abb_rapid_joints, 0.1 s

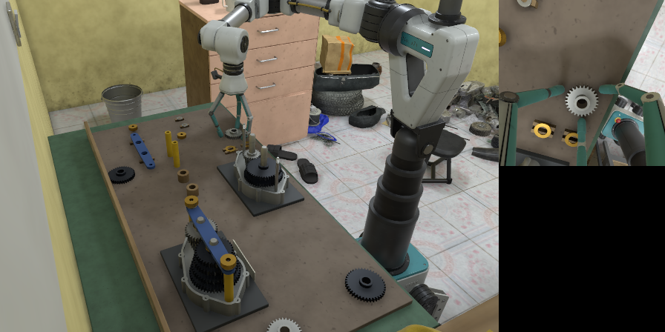R joints 99 63 -102 106 -90 82 48, 478 -271 873, 0 0 -100, -100 9 0, 68, tips 0 -40 200, 35 20 199, -35 20 199. Torso joints 314. Base. Camera 870 830 1563, -31 -76 -57, -93 37 1
MoveAbsJ [98.7,63.3,-101.7,106.4,-90.1,82.4,47.8], vmax, fine, tool0;
g_MoveTo 67.7;
Set_thumb [0.0,-40.5,199.5];
Set_index [35.0,19.8,199.1];
Set_middle [-34.9,19.7,199.2];
Set_torso [314.3];
Set_base [0.0,0.0,0.0];

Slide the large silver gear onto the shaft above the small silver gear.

MoveAbsJ [98.6,63.3,-101.7,106.4,-90.1,82.2,47.8], vmax, fine, tool0;
g_MoveTo 61.3;
Set_thumb [0.0,-34.5,199.5];
Set_index [30.0,17.8,199.1];
Set_middle [-29.9,17.7,199.2];
